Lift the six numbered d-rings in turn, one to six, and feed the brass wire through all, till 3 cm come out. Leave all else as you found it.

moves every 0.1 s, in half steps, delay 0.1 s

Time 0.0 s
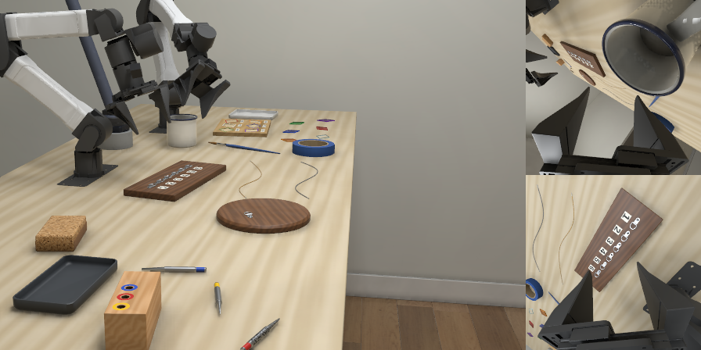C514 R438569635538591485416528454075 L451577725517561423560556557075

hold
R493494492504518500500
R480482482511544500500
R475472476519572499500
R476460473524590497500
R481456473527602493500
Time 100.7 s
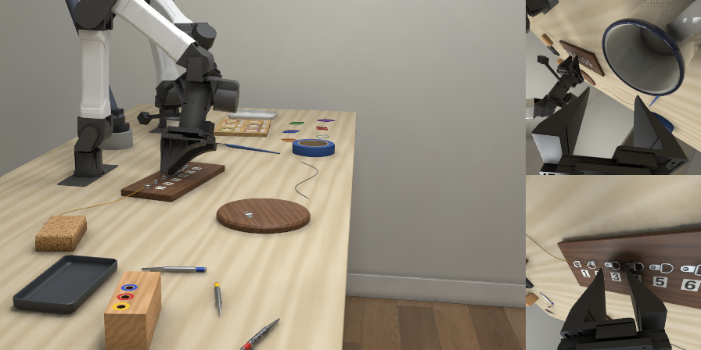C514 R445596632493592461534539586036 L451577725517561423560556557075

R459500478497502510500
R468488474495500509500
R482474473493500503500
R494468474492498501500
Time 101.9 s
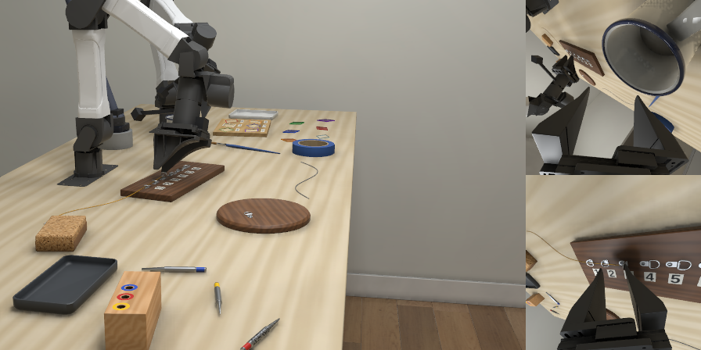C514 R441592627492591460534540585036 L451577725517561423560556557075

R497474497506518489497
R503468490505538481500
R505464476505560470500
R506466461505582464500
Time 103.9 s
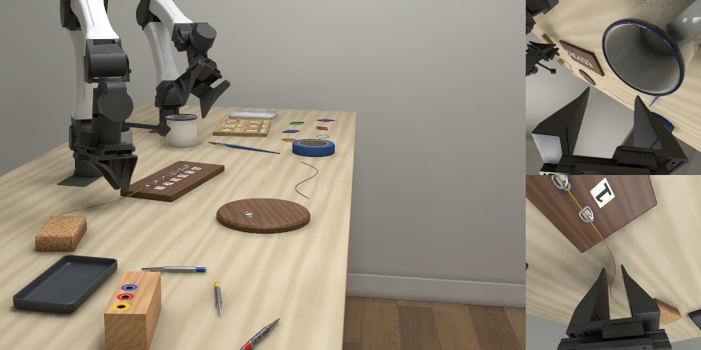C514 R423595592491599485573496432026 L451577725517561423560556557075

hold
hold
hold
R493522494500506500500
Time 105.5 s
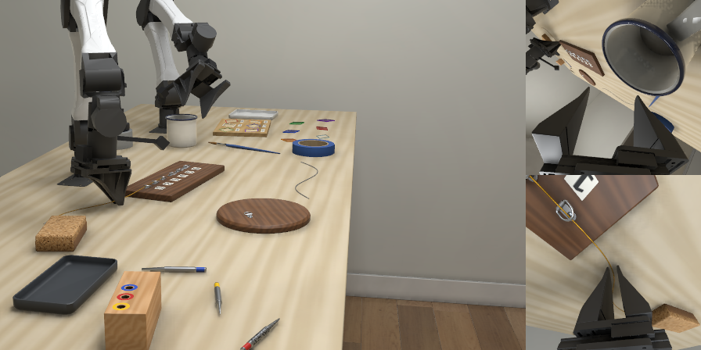C514 R422601590490598485568496427002 L451577725517561423560556557075

R493520503
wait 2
R503506518504502500500
R513492531505502496500
R515490543
R517488552504502498500
R511488554503502501500
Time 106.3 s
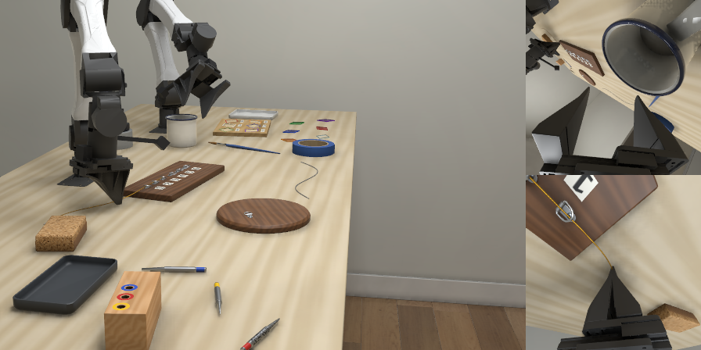C514 R423600591491599486568496427000 L451577725517561423560556557075

R504490548500502506500
R499494541500502506500
R498496538500500506500
R495498530
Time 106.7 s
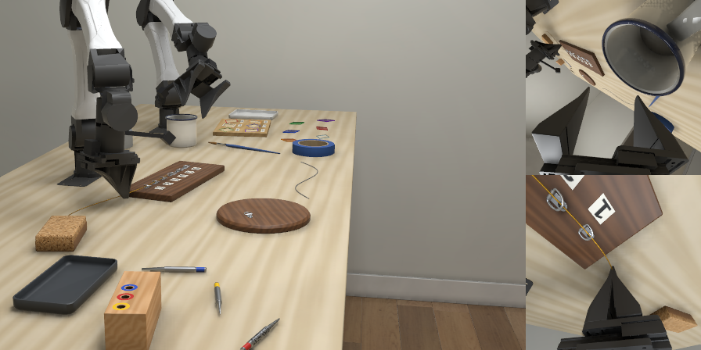C514 R425599596491599485569496428000 L451577725517561423560556557075

hold
hold
hold
R489498511498502505514
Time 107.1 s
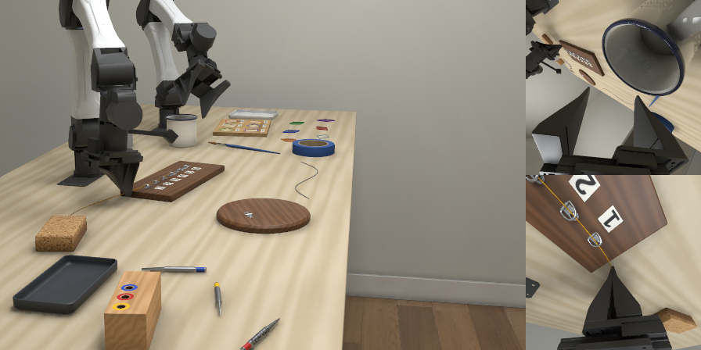C514 R426599599491599486570496428000 L451577725517561423560556557075

hold
hold
R491500510
hold
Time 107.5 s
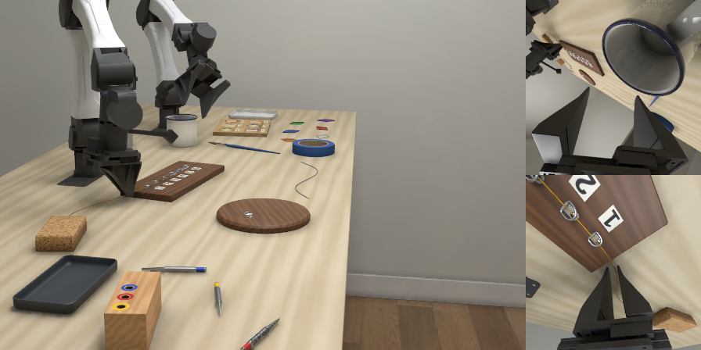C514 R426599599490598485569496428014 L451577725517561423560556557075

hold
R492484512503500503500
R492468512
R484450504500492506500
R481434495494480511505
R490434497489456515500
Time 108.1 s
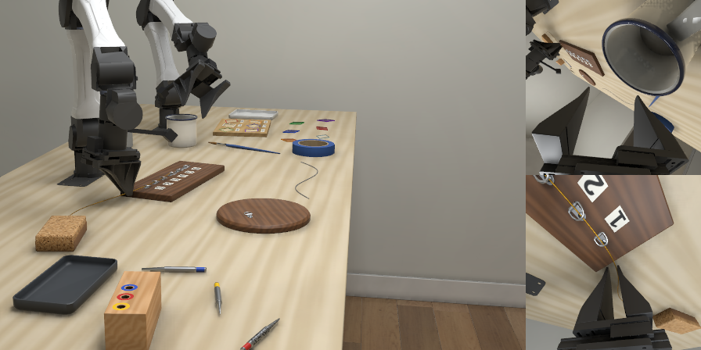C514 R425598600489599488569499428014 L451577725517561423560556557075

R499446513490434523505
R510460535495416530500
R518466549498404533503
R520468550498398533500
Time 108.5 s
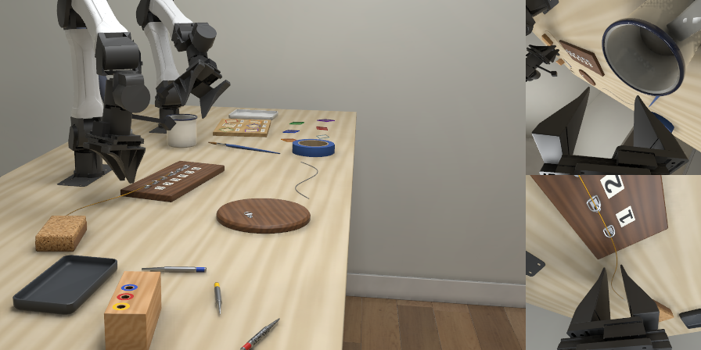C514 R426592600487598482581500441024 L451577725517561423560556557075

R520468550496398534503
R521476552499396535500
R523484556501396539503
R526488559501396539500
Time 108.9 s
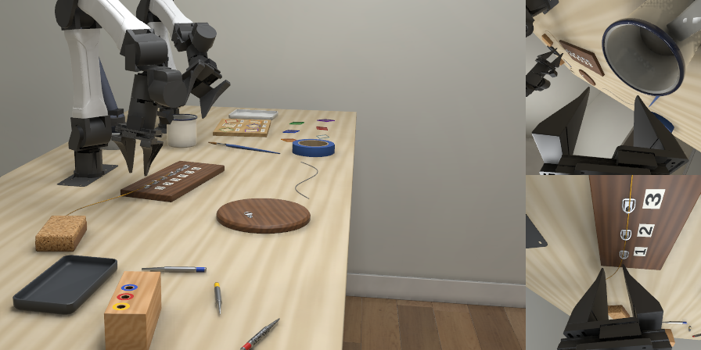C514 R432590611483596476598515490030 L451577725517561423560556557075

R529490561501394539500
R533496564500394537500
R538498567499394535503
R550502570496396528500
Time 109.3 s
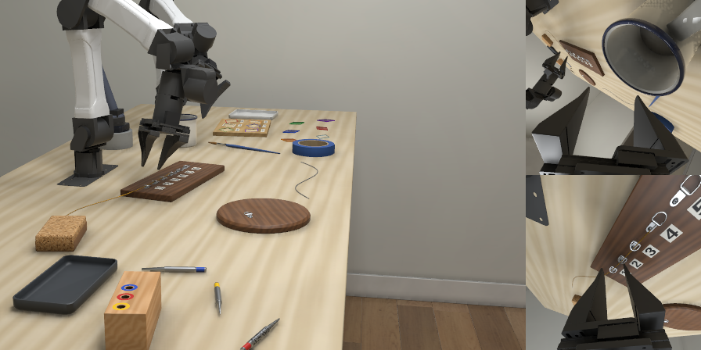C514 R438590622484594469588528539033 L451577725517561423560556557075

R563508569494400522500
R561514566494412517500
R556518557493426514500
R533524538495446513500
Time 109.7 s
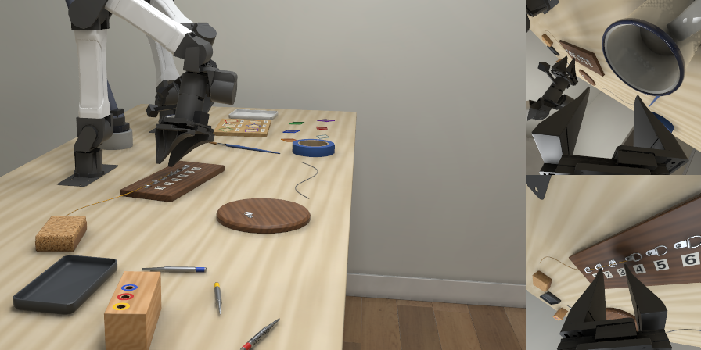C514 R444591635490592462555537575036 L451577725517561423560556557075

R511526521495464513500
R500522506494480511500
hold
hold
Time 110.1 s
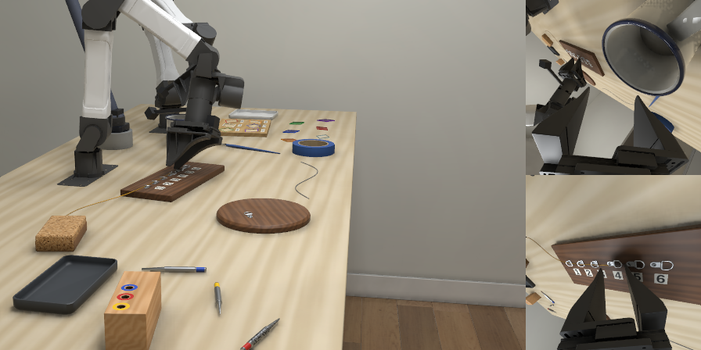C514 R447594641493592461536539585036 L451577725517561423560556557075

hold
R501514497502498499500
R503518503509500496500
R499528503511500500500
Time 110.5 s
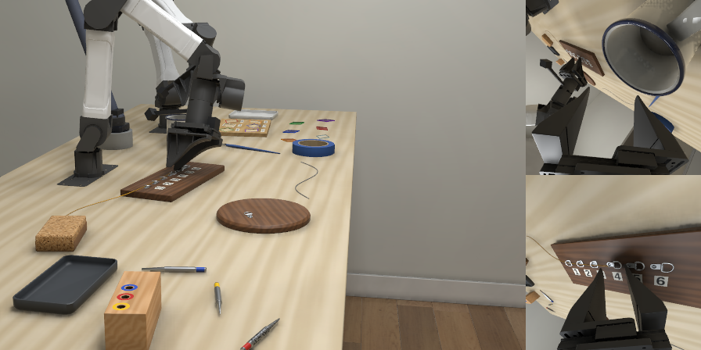C514 R447595641492591460534540585036 L451577725517561423560556557075

R493532503510500504500
R492524501507500501500
R492516497506500498500
R491510484501500497500
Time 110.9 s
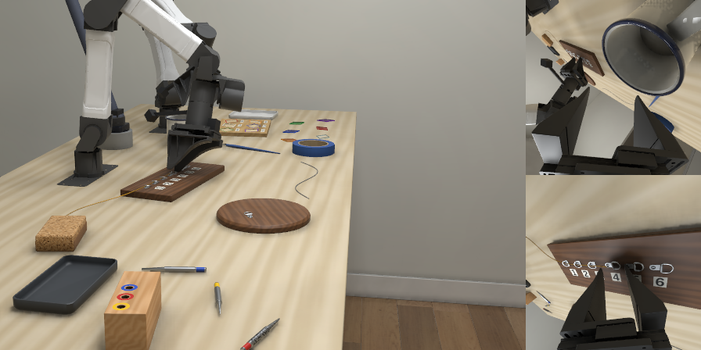C514 R447596641493592462534539586036 L451577725517561423560556557075

R487506473497500497500
R475504469493500505500
R463498468492500512500
R475486469492500507500
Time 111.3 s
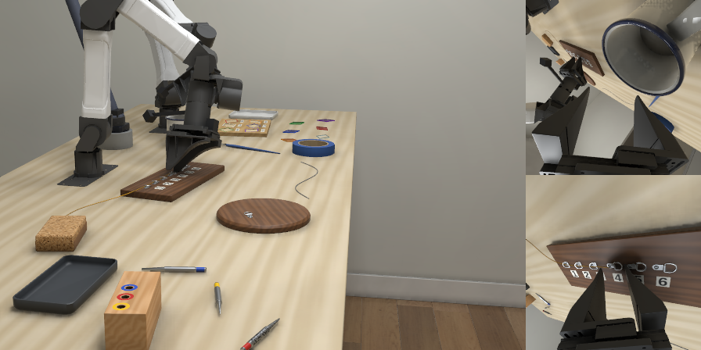C514 R447596640494593463535537586036 L451577725517561423560556557075

R491472473493498503500
R497466476494498500500
R499462481495496498500
R505462485498498494500
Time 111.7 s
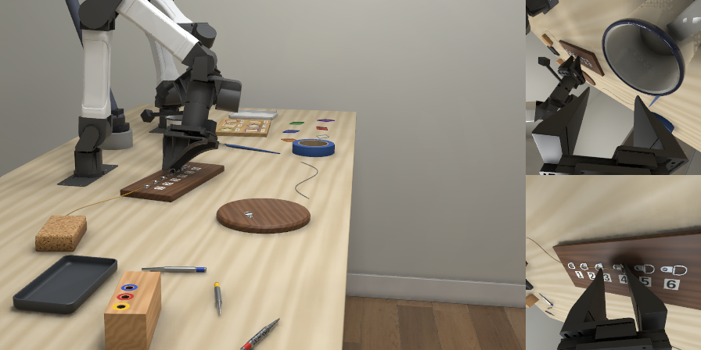C514 R445595637491592461534539585036 L451577725517561423560556557075

R508466488500498494500
R507470484498498494500
R502474478497498497500
R484480476496498502500
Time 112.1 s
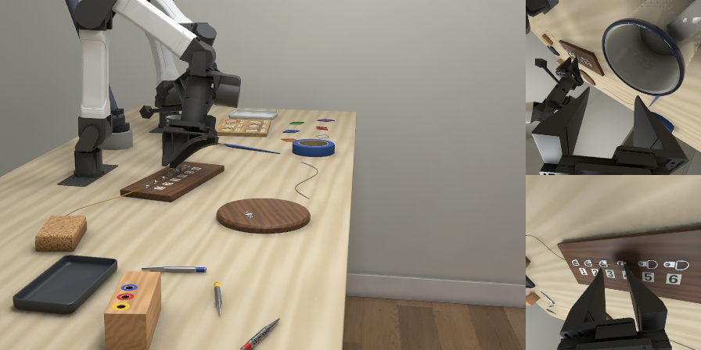C514 R445593636492592461534539586036 L451577725517561423560556557075

R471484477496500506500
R479476480496508500500
R491468484496518491497
R494466481500538483500
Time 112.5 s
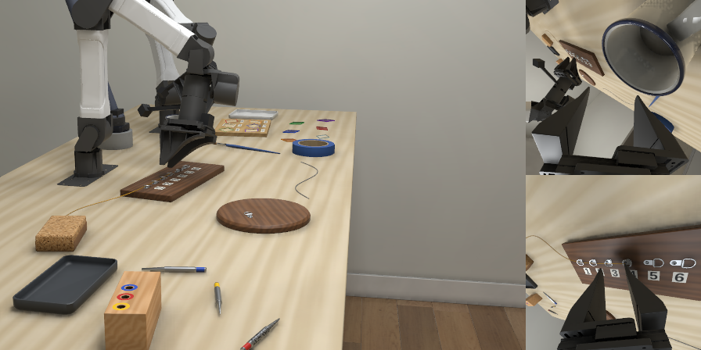C514 R444591634491592462535539585036 L451577725517561423560556557075

R493468477503560475500
R481480464504582472500
R470492458504596472497
R472500451504602468500
